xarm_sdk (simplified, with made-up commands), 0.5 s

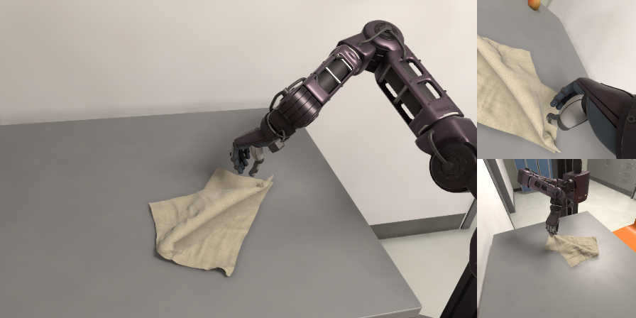R 359 -452 798, -1 0 -100, 52 -85 0, 14, tips 13 27 104, 18 52 105, 4 55 105, -10 54 103, -23 56 92. Camera 739 160 1327, -41 -71 -57, -88 48 4
arm.set_servo_cartesian([359.1, -452.5, 797.8, -179.7, 0.2, 31.5])
arm.set_gripper_position(144)
arm.move_thumb(12.6, 27.4, 103.6)
arm.move_index(17.7, 51.8, 104.8)
arm.move_middle(3.7, 55.4, 104.9)
arm.move_ring(-10.4, 54.2, 102.5)
arm.move_little(-23.0, 56.3, 92.0)

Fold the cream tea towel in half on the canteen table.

arm.set_servo_cartesian([447.8, -472.4, 790.7, -180.0, 0.3, 10.7])
arm.set_gripper_position(167)
arm.move_thumb(12.7, 25.2, 104.3)
arm.move_index(17.6, 54.0, 105.5)
arm.move_middle(3.3, 54.0, 104.9)
arm.move_ring(-10.5, 54.1, 102.5)
arm.move_little(-22.9, 56.1, 92.0)
